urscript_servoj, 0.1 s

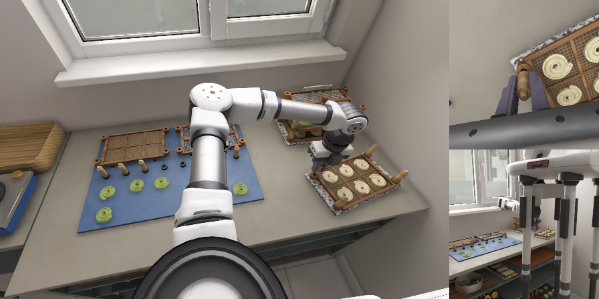R joints 1 95 100 99 87 80 84, 572 -399 833, -1 0 -100, -6 -100 0, 17. Torso joints 616. Base. Head -10 50. Camera 246 -13 1402, 63 -11 -77, -18 -98 0
servoj([0.0234, 1.6498, 1.7389, 1.7280, 1.5105, 1.3912, 1.4639])
rq_move(216)
set_torso([0.616])
set_base([0.000, 0.000, 0.0000])
set_head([-0.1762, 0.8783])

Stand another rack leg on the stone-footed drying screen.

servoj([0.0259, 1.6360, 1.7558, 1.7250, 1.5280, 1.3757, 1.4628])
rq_move(227)
set_base([0.000, 0.000, -0.0001])
